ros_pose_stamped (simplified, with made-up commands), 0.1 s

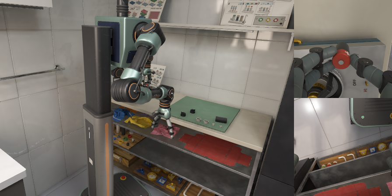R 153 -275 868, 0 0 -100, 0 100 0, 126, tips 0 -75 146, 12 74 147, -12 74 147. L 501 310 941, 0 0 -100, -98 -17 0, 17, tips 0 17 145, 12 -17 146, -12 -18 146. Base. Camera -603 -1016 1446, 61 72 -34, 77 -63 5
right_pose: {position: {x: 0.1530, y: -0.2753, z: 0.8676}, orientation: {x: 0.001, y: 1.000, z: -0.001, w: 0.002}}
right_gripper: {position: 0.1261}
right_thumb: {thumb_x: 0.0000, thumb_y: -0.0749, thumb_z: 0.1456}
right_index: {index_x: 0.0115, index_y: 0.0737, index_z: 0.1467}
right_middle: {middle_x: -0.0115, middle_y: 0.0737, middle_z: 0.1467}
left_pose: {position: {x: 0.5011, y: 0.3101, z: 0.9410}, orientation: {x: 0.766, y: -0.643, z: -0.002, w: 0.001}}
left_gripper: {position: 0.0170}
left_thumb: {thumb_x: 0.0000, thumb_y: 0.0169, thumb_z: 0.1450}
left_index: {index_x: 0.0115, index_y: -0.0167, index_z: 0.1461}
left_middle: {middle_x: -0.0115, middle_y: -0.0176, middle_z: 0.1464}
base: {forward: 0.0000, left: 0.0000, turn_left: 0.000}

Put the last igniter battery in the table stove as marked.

right_pose: {position: {x: 0.1523, y: -0.2752, z: 0.8677}, orientation: {x: 0.001, y: 1.000, z: 0.000, w: 0.002}}
right_index: {index_x: 0.0115, index_y: 0.0736, index_z: 0.1468}
right_middle: {middle_x: -0.0115, middle_y: 0.0736, middle_z: 0.1468}
left_pose: {position: {x: 0.5008, y: 0.3096, z: 0.9415}, orientation: {x: 0.766, y: -0.643, z: -0.002, w: 0.000}}
left_gripper: {position: 0.0021}
left_thumb: {thumb_x: 0.0000, thumb_y: 0.0074, thumb_z: 0.1414}
left_index: {index_x: 0.0115, index_y: -0.0101, index_z: 0.1441}
left_middle: {middle_x: -0.0115, middle_y: -0.0089, middle_z: 0.1436}
base: {forward: -0.0206, left: 0.0338, turn_left: 0.106}
